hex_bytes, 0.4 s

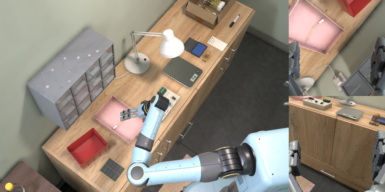R 879 1569 917, -98 7 19, 17 -17 97, 104. L 3 1427 669, -52 85 6, -85 -51 -10, 104. Camera 1720, 4 87 49, 100 -4 0

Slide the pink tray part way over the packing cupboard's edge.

8008008008008008000027E07B08DB86782755B000
